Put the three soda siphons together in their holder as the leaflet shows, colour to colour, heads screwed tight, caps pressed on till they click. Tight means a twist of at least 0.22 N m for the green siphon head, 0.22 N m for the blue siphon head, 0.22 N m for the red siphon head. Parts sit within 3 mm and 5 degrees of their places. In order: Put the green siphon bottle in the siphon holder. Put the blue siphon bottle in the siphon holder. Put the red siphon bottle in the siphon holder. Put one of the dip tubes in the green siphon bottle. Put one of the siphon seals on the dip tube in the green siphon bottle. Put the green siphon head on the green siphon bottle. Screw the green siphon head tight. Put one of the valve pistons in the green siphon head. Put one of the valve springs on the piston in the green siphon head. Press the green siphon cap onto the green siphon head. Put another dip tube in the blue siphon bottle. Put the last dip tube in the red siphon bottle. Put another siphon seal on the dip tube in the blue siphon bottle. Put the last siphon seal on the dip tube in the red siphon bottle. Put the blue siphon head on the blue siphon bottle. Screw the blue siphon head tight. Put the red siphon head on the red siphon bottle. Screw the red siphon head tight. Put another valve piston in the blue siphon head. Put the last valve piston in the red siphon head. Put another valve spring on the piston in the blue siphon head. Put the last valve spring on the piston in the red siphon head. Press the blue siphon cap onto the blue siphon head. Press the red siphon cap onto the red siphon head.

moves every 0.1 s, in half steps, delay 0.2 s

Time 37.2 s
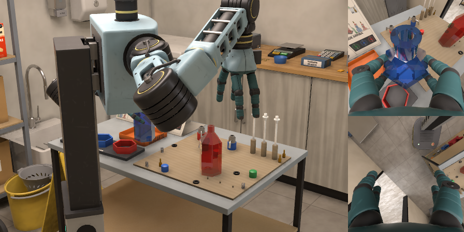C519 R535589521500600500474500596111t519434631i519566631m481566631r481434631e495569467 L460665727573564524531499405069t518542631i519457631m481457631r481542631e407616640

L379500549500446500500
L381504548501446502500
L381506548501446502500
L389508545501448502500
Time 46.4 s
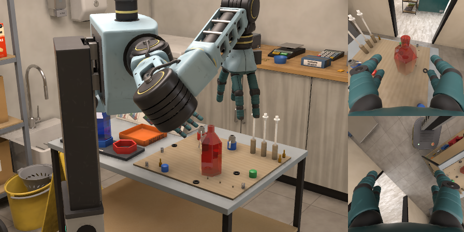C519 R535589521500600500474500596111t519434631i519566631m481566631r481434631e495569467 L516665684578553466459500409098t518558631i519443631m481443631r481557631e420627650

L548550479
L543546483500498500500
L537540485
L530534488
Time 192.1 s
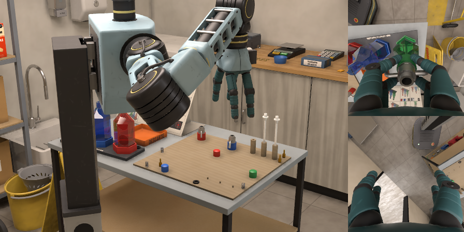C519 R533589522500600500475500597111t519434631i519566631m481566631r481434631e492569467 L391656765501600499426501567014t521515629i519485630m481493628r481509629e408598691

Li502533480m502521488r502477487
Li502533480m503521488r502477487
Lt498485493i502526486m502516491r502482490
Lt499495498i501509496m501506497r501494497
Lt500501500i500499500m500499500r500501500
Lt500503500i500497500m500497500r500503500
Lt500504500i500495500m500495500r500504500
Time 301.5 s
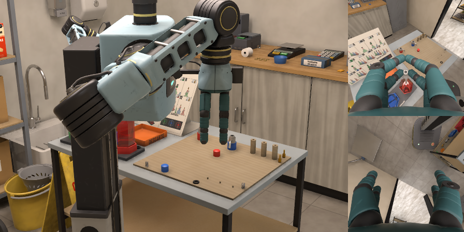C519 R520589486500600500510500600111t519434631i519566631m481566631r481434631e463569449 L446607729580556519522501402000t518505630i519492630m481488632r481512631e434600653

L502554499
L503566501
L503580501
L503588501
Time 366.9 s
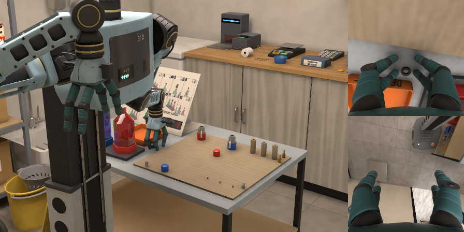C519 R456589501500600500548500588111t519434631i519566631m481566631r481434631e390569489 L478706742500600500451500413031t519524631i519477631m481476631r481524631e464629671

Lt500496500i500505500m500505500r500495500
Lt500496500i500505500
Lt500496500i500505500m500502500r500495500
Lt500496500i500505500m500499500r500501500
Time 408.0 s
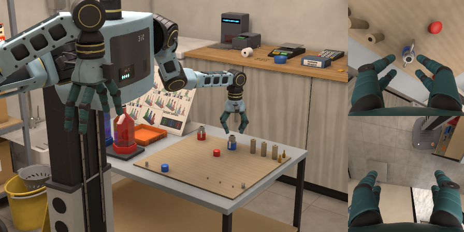C519 R456589501500600500548500588111t519434631i519566631m481566631r481434631e390569489 L560686735500600500400500500042t519529631i519471631m481471631r481529631e496617695

hold
L497498499
hold
L496498499
L497498499
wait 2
L497504499
L496512499
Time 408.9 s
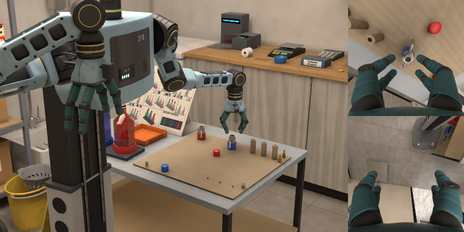C519 R456589501500600500548500588111t519434631i519566631m481566631r481434631e390569489 L559686735500600500400500500042t519529631i519471631m481471631r481529631e496617695

L492524501
L492532501500498500500
L492540501
L493544498
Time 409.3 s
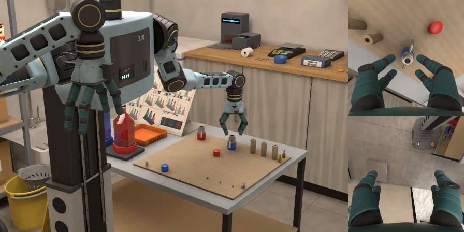C519 R456589501500600500548500588111t519434631i519566631m481566631r481434631e390569489 L559689735500600500400500500042t519529631i519471631m481471631r481529631e496618694

L495546498
L496546495
L498542494
L500536494
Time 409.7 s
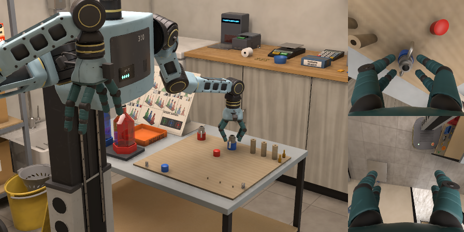C519 R456589501500600500548500588111t519434631i519566631m481566631r481434631e390569489 L558697735500600500400500499042t519529631i519471631m481471631r481529631e498619693

L499528496
L499518498
L499510498
hold
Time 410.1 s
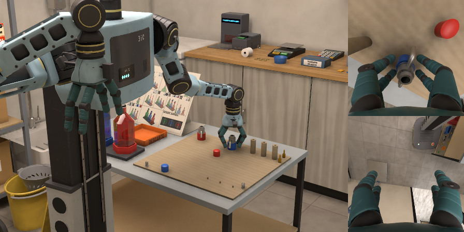C519 R456589501500600500548500588111t519434631i519566631m481566631r481434631e390569489 L558702734500600500400500499042t519529631i519471631m481471631r481529631e501619692

hold
L498500501
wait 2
Lt500495500i500505500m500505500r500495500
hold
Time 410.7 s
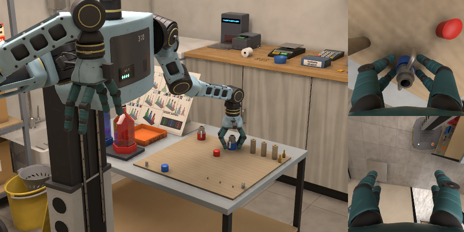C519 R456589501500600500548500588111t519434631i519566631m481566631r481434631e390569489 L558703734500600500400500499042t519529631i519471631m481471631r481529631e501619691

Lt500495500i500505500m500505500r500495500
Lt500495500i500505500m500505500r500495500
Lt500495500i500505500m500505500r500495500
Lt500495500i500505500m500505500r500495500
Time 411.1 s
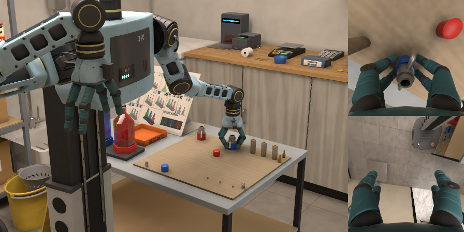C519 R456589501500600500548500588111t519434631i519566631m481566631r481434631e390569489 L558703734500600500400500499030t519523631i519476631m481477631r481524631e501619691

Lt500495500i500505500m500505500r500495500
Lt500495500i500505500m500505500r500495500
Lt500495500i500505500m500505500r500495500
Lt500500499i500501500m500500499r500498500
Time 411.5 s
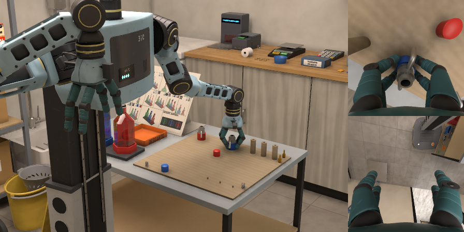C519 R456589501500600500548500588111t519434631i519566631m481566631r481434631e390569489 L558703734500600500400500499019t519517631i519482632m481482632r481518631e501619691

Lt500488495i500519492m500519492r500482493
Lt500476487i500535479m500535479r500466480
Lt500469481i500544466m500544467r500457467
Lt499473484i500540471m500539472r500460471
L499494498t498480490i500533480m500530482r500468480
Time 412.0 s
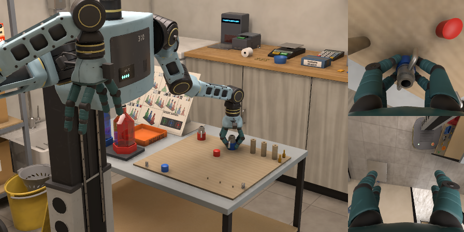C519 R456589501500600500548500588111t519434631i519566631m481566631r481434631e390569489 L558703734500600500400500499012t519513629i519485630m481486630r481514630e501619691

L499488498t497482492i500531482m500526485r500471483
L496478499i500532481
L490468501
L476458504500498500500
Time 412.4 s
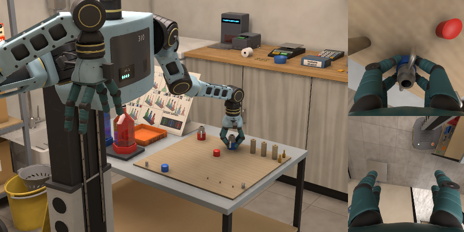C519 R456589501500600500548500588111t519434631i519566631m481566631r481434631e390569489 L558702734500600500400500500011t521512629i519485630m481489629r481513630e500619692

L455448505500496500500t498479489i500534479m500528483r500469480
L429440508500494500500t497477487i501537475m501532479r501465476
L402440511500492500500t497474485i501540471m501535475r501462472
L382440514500492500500t497473484i501542469m501537473r501461470
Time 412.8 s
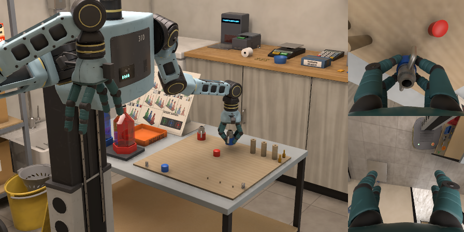C519 R456589501500600500548500588111t519434631i519566631m481566631r481434631e390569489 L554695735500600500400500498011t521512629i519485630m481489629r481513630e490620693

L370444516498490501500i501542468m501537473r501461470
L366444517498490501500t497474484i501541469m501537473r501461470
L364446518498490501500
L364446518499490503500
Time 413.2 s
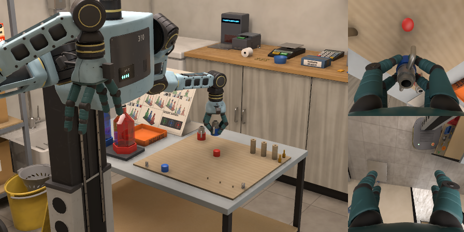C519 R456589501500600500548500588111t519434631i519566631m481566631r481434631e390569489 L535685737501600500400501493010t521512629i519486630m481489629r481513629e471618692

L364448518501490502500
L364448516499490503500
L364450516500490500500e422474464
L364450516498490501500e431476461
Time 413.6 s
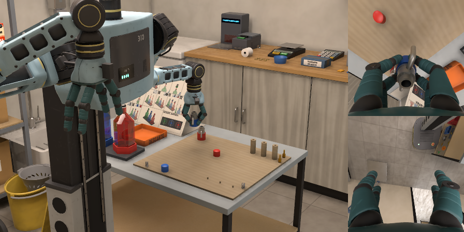C519 R456589501500600500548500588111t519434631i519566631m481566631r481434631e390569489 L515677740500600500401501488010t521511629i519486630m481489629r481512629e459615689

L364452516498490501500e446488455
L364452516499490503500i501541469m501537473r501461470e453486457
L364454516501490502500i501541469m501537473r501461470
L364454516501488502500i501541468m501537473r501461470
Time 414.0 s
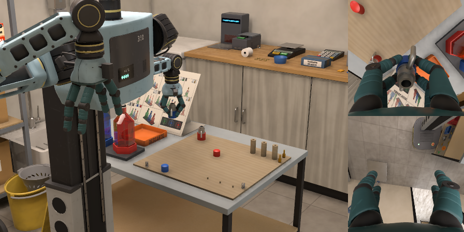C519 R456589501500600500548500588111t519434631i519566631m481566631r481434631e390569489 L490668743501600500402501482010t521511629i519486630m481489629r481512629e445611680

L364454518501488502500i501541468m502537473r501461470e467480473
L364454518501490502500i501541468m502537473r501461469e473482478
L364456516499490503500i502541468m502537473r502461469e473478484
L364454516499490503500i502541468m502536473r502461469e471468491
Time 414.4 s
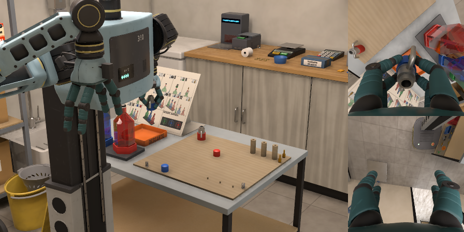C519 R456589501500600500548500588111t519434631i519566631m481566631r481434631e390569489 L467660747501600500403501476010t521511629i519486630m481489629r481512629e438607675

L364452516499490503500i502541468m502536473r502461470e480474498
L365454515500490500500i502541468m502537473r502461470e487476505
L365458515500490500500i502541468m502537473r502461470
L374466514501490502500i502541468m502536473r502461469
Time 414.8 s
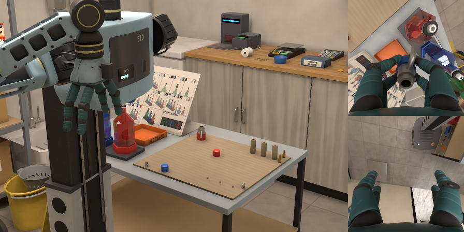C519 R456589501500600500548500588111t519434631i519566631m481566631r481434631e390569489 L447653749500600500404500471010t521511629i519486630m481489629r481512629e435604675

L384474515501490502500i502541468m502536473r502461469e495470521
L408484511501492502500i502541468m502536473r502461469e502482523
L437494507i502541468m502536474r502461470e505490520
L461500505t496475485i502541468m502536474r502461470
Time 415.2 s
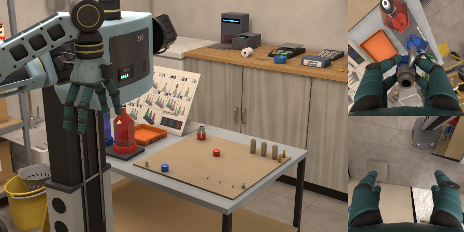C519 R456589501500600500548500588111t519434631i519566631m481566631r481434631e390569489 L423647753501600500406501465010t521511629i519486630m481489629r481512629e433598678

L482502504501498504500i502541468m502536474r502461470
L492502503i502541468m502536474r502461470
L496500501i502541468m502537474r502461470
Li502541468m503537474r502461470
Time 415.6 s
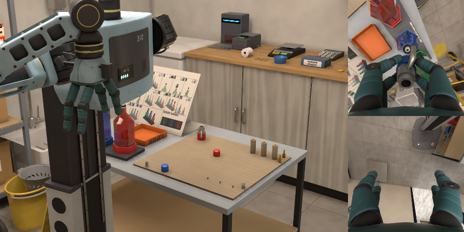C519 R456589501500600500548500588111t519434631i519566631m481566631r481434631e390569489 L416647754501600500407501464010t520512629i519486630m481489629r481512629e434597680

Li502541468m503537474r502461470
Li502542468m503537473r502461470
Li502542468m503537474r503461470
L504500499i503542468m503537474r503461470
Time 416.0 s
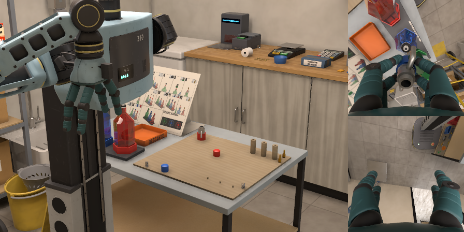C519 R456589501500600500548500588111t519434631i519566631m481566631r481434631e390569489 L415647754500600500407500463010t520512629i519486630m481489629r481512629e434597680

Li503542468m503537474r503461470
Li503542467m503537473r503461469
Li503542467m503537473r503461469
Li503542468m503537474r503461470
Li503542468m503537474r503461470
L504498501i503542467m503537473r503461469
L506498500i503542467m503537473r503461469
Li503542467m503537473r503461469
Li503542467m503537473r503461469
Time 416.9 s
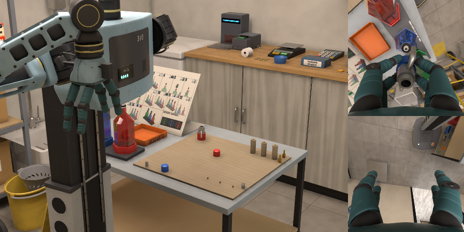C519 R456589501500600500548500588111t519434631i519566631m481566631r481434631e390569489 L416647754500600500407500463010t520512629i519486630m481489629r481512629e434597680

Li503542467m503537473r503461469
Li503542467m503537473r503461469
Li503542467m503537473r503461469
Li503542467m504537473r503461469
Li503542467m504537473r503461469
Li503542467m504537473r503461469
Li503542467m504537473r503461469
Li503542467m504537474r503461469
L504498499i503542467m504537474r504461469
L505500490t496475485i503542467m504537474r504461469
L510500480497500499500i504542467m504537474r504461469
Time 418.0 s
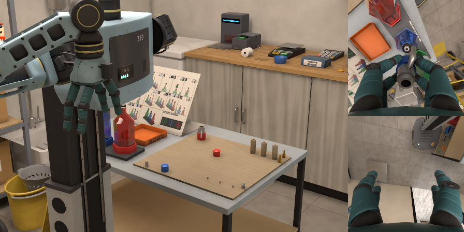C519 R456589501500600500548500588111t519434631i519566631m481566631r481434631e390569489 L416647754500600500407500463010t520512629i519486630m481489629r481512629e434597680

L512502468i504542467m504537474r504461469
L515504463i504542466m504537473r504461469
L512508466497500499500i504542466m504537473r504461469
L509510478i504542466m504537473r504461469
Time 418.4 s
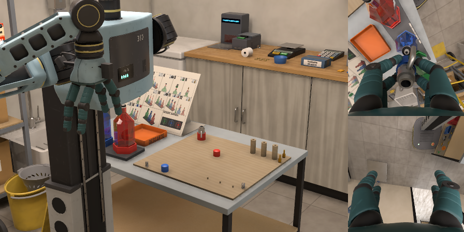C519 R456589501500600500548500588111t519434631i519566631m481566631r481434631e390569489 L417647750500600500407500463010t520512629i519486630m481489629r481512629e432599675

L507512491i504542467m504537474r504461469
L506514498i504542467m504537474r504461469
L503514501i504542466m504537473r504461469
L502512499i504542466m504537473r504461469
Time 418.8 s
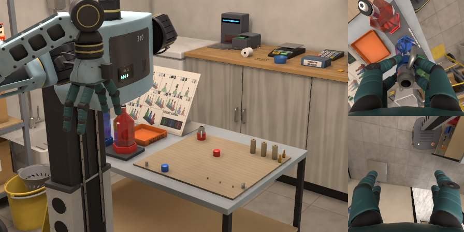C519 R456589501500600500548500588111t519434631i519566631m481566631r481434631e390569489 L418649747501600499407500463010t520512629i519486630m481489629r481512629e432600673

L502512499i504542466m504537473r504461469
L502512499i504542466m504537473r504461469
L502512499i504542466m505537473r504461469
L502512499i504542466m505537473r504461469
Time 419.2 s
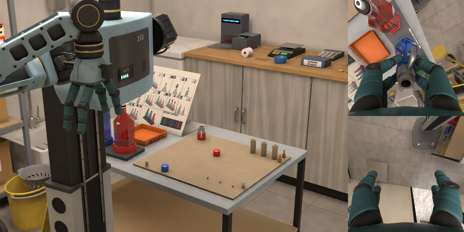C519 R456589501500600500548500588111t519434631i519566631m481566631r481434631e390569489 L418651747501600498407500463010t520512629i519486630m481489629r481512629e432601673

L504510501i504542466m505537474r504461469
Li504542466m505537474r504461469
L503504501i504542466m505537474r504461469
Li504542466m505537474r504461469
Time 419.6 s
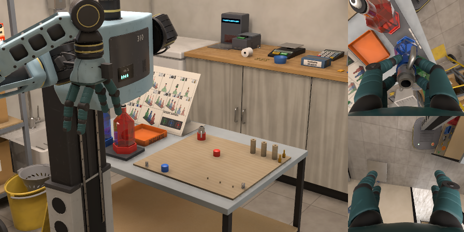C519 R456589501500600500548500588111t519434631i519566631m481566631r481434631e390569489 L418653747501600498407500463010t520512629i519486630m481489629r481512629e433601673

L500502500i504542466m505537474r504461469
Li504542466m505537474r504461469
L501502497i504542466m505537474r504461469
Li504542466m505537474r505461469
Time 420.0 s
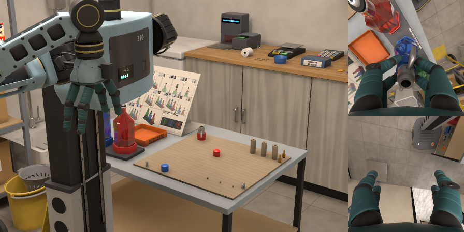C519 R456589501500600500548500588111t519434631i519566631m481566631r481434631e390569489 L418654747501600498407500463010t520512629i519486630m481489629r481512629e433601673

L503502497i504542466m505537474r505461469
L504502499i504542466m505537474r505461469
Li504542466m505537474r505461469
L503504501i505542466m505537474r505461469
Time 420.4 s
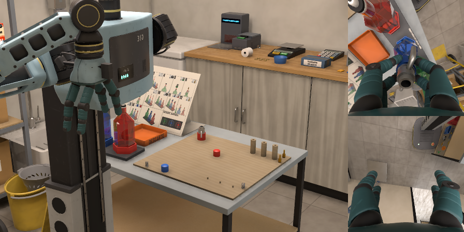C519 R456589501500600500548500588111t519434631i519566631m481566631r481434631e390569489 L418654747501600499407500463010t520512629i519486630m481488629r481512629e433602673

L503504501i505542466m505537474r505461469
L503506501t495475486i505542466m505537474r505461469
Li505542466m505536474r505461469
Li505542466m505536474r505461469
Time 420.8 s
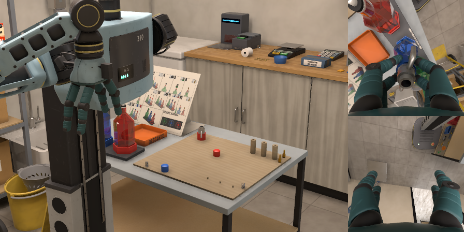C519 R456589501500600500548500588111t519434631i519566631m481566631r481434631e390569489 L418655747501600499407500463010t520512629i519486630m481489629r481512629e433602673

Lt496475485i505542466m505537474r505461469
Li505542466m505537474r505461469
Li505542466m505536474r505461469
Li505542466m506536474r505461469
L502502499500506500500i505542466m506536474r505461469
L503502501500522500500i505542466m506536474r505461469
L504502501500546500500i505542466m506536474r505461469e500500500
L504504501500574500500i505542466m506536474r505461469e505506502
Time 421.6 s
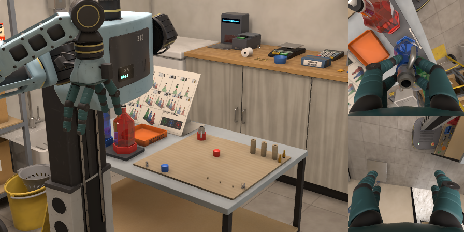C519 R456589501500600500548500588111t519434631i519566631m481566631r481434631e390569489 L418655747501600499406500465010t520512629i519486630m481488629r481512629e433602673

L504504501500596500500i505542466m506536474r505461469
L504504501500608500500i505542466m506536474r505461469e501502502
L504504501500612500500i505542466m506536474r505461469e502504499
L504504499500614500500i505542466m506536474r505461469
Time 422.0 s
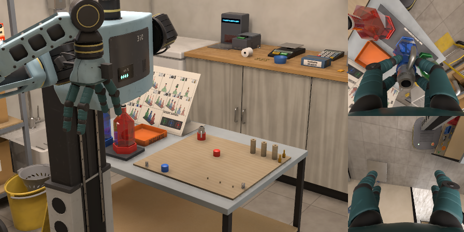C519 R456589501500600500548500588111t519434631i519566631m481566631r481434631e390569489 L418655747500600499400500505010t520512629i519486630m481488629r481512629e433602673

L504504499498614501500i505542466m506536474r505461469
L504502499498614501500i505542466m506536474r505461469
L504502499498606501500i505542465m506536474r505461468e492490496
L504502499500586500500i505542465m506536474r505461468
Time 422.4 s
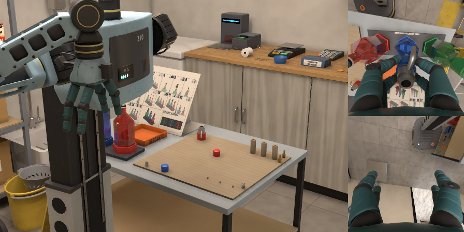C519 R456589501500600500548500588111t519434631i519566631m481566631r481434631e390569489 L418655747499600499424500564010t520512629i519486630m481488629r481512629e432601673

L504502501500560500500i505542465m506536474r505461468
L504502501500532500500i505542466m506536474r505461469
Li505542466m506536474r506461469
L504502501500504500500i505542465m506536474r506461468
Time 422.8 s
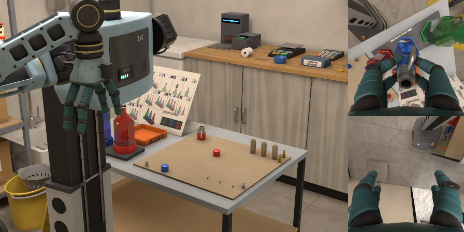C519 R456589501500600500548500588111t519434631i519566631m481566631r481434631e390569489 L418655747499600499461501592010t520512629i519486630m481488629r481512629e431600672

Li505542465m506536474r506461468
Li505542465m506536474r506461468
Lt497478488i503537473m503531480r503466475
Lt499492497i503516493m503513495r503486494
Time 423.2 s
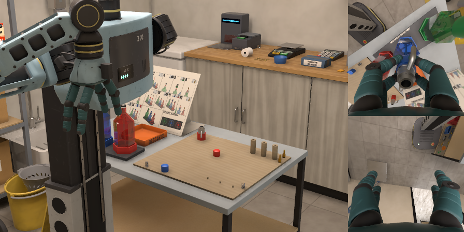C519 R456589501500600500548500588111t519434631i519566631m481566631r481434631e390569489 L418655747499600499464500593010t520512629i519486630m481488629r481512629e431600672

Lt500501500i500499500m500499500r500501500
Lt500503500i500497500m500497500r500503500
L503504501t499504500i500496500m500495500r500504500
Lt499511501i500491500m500488501r500510501
Lt499513501i500489500m500486501r500513501
Lt498512501i500493500m500488501r500513501
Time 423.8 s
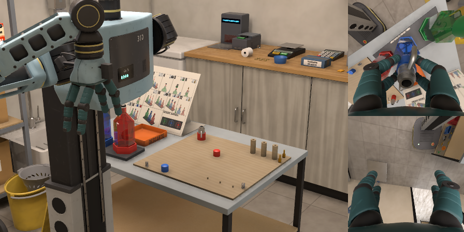C519 R456589501500600500548500588111t519434631i519566631m481566631r481434631e390569489 L418655747499600499464501593022t520518630i519480630m481483630r481517630e431600672

Lt498504501i500498501m500495501r500506501
Lt499499501m500499501r500500501
hold
Lm500501500r500498500
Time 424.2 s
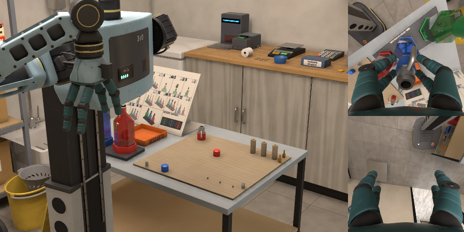C519 R456589501500600500548500588111t519434631i519566631m481566631r481434631e390569489 L418656747499600499464501593038t518528631i519474631m481473631r481528631e431600672

L502496499
L502470499
L500442500501500497500
L500426500
L501432497501498497500
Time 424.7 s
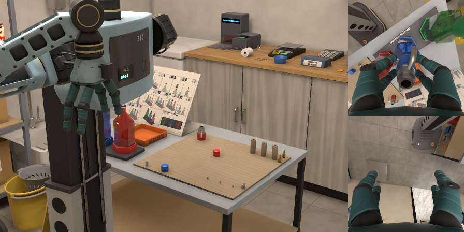C519 R456589501500600500548500588111t519434631i519566631m481566631r481434631e390569489 L418653747499600499464501593036t519526632i519474631m481474631r481526631e431598672

L502454499500486500500
L503476501500468500500
L503492501500436500500
L503498501500406500500e510518505
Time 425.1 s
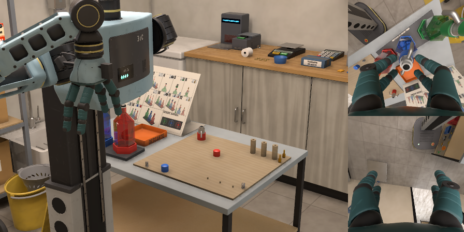C519 R456589501500600500548500588111t519434631i519566631m481566631r481434631e390569489 L418643746500600500461500592035t519526632i519474631m481474631r481526631e429595672

L504500501500384500500
L504502501500374500500
L502500499500372500500
L502500499500370500500
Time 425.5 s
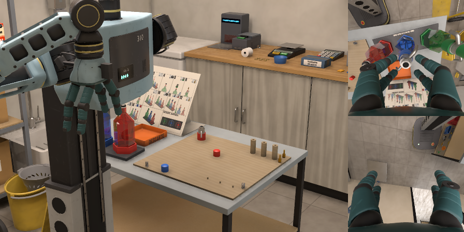C519 R456589501500600500548500588111t519434631i519566631m481566631r481434631e390569489 L418642747500600500420500560035t519526632i519474631m481474631r481526631e431598672

L502500499500372500500e518524509
L503500501498370501500
L503500501498372501500
L504500501498370501500
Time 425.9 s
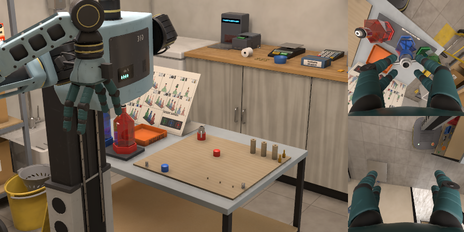C519 R456589501500600500548500588111t519434631i519566631m481566631r481434631e390569489 L418642747500600500401500490035t519526632i519474631m481474631r481526631e433602673

L504500499500372500500
L504500499501372502500e510512503
L502500499501372502500e504506501
L502500499500370500500e500500500
